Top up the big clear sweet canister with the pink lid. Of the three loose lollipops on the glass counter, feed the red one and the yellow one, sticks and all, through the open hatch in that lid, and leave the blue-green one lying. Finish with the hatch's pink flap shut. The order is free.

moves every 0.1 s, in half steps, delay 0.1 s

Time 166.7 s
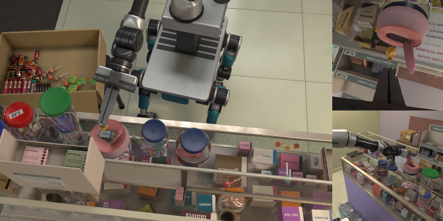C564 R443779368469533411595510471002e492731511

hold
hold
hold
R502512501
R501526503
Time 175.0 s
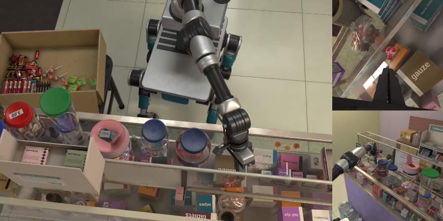C564 R560853348515591461459541581002e521784459

R498494504
R498482508
R494464515
R492446523
R491442525
R492450523
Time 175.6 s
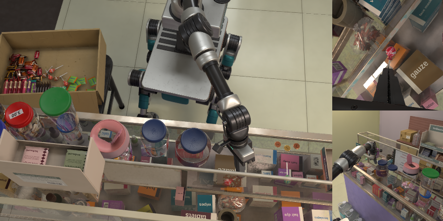C564 R559847351514591461459542581002e518776462

R494466515
R496482507502500501500
hold
R500498500
hold
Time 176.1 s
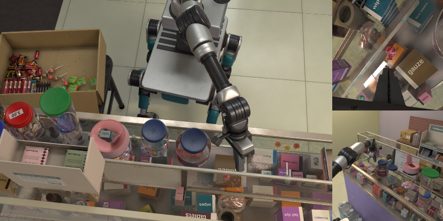C564 R558841353514591461459541581002e517773463

hold
R497482505498504499500
R494460511496512498500
R487426520495522497500e483438532
R479400527492532493500e480420546
